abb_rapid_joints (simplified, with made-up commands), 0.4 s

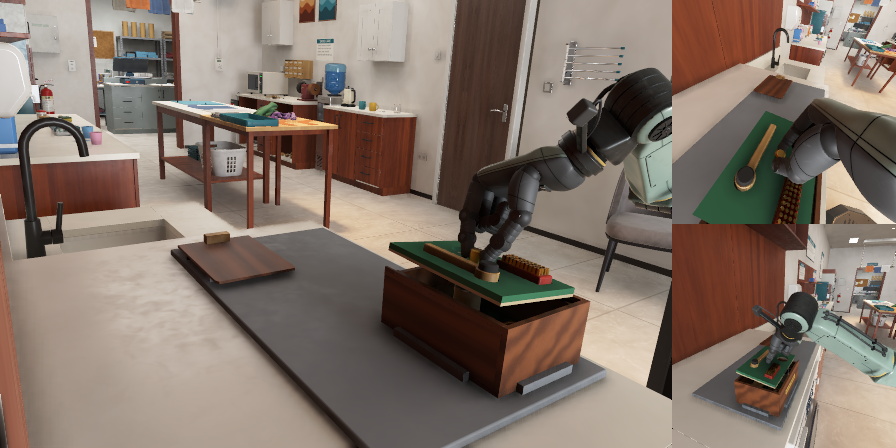R joints -41 13 106 -43 -101 99, 580 236 147, 41 20 -89, 42 -91 -1, 4, tips 20 38 148, 22 69 150, 8 54 76, -13 52 68. Torso joints 823. Base. Camera 886 868 371, -16 -95 -28, -99 16 4
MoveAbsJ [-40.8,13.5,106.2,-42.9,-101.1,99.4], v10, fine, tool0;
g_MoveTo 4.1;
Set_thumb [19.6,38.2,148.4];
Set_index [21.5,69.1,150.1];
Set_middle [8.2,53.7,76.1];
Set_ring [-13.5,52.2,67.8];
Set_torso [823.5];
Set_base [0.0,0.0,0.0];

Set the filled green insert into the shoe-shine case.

MoveAbsJ [-40.5,12.0,106.2,-41.8,-99.6,100.2], v40, fine, tool0;
g_MoveTo 0.0;
Set_thumb [22.4,56.7,142.8];
Set_index [24.7,51.7,143.8];
Set_middle [8.2,53.2,76.4];
Set_ring [-13.5,51.4,67.7];
Set_base [-0.1,0.0,0.0];
